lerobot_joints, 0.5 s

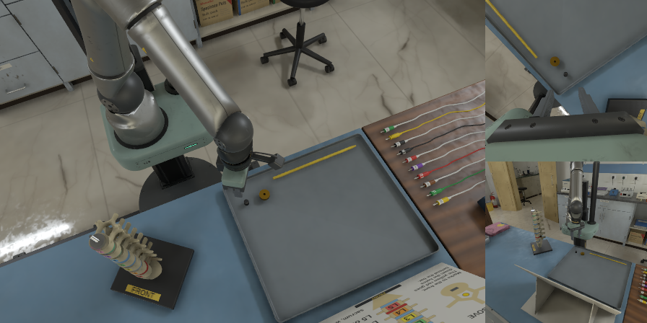R joints -46 11 -17 124 4 46 -30, 373 196 138, 0 -1 -100, 84 -54 0, 48. Torso joints 472. Base. Camera 732 114 904, -47 12 -87, 37 92 -7
{"j1.pos": -46.0, "j2.pos": 11.0, "j3.pos": -16.9, "j4.pos": 124.5, "j5.pos": 4.0, "j6.pos": 45.6, "j7.pos": -30.4, "grip.pos": 44, "t1.pos": 472.3, "forward.pos": 0.0, "left.pos": 0.0, "turn_left.pos": 0.0}

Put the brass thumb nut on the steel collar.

{"j1.pos": -48.1, "j2.pos": 22.3, "j3.pos": -12.8, "j4.pos": 121.3, "j5.pos": 8.0, "j6.pos": 37.5, "j7.pos": -39.2, "grip.pos": 44, "t1.pos": 472.0, "forward.pos": 0.0, "left.pos": -0.1, "turn_left.pos": 0.0}
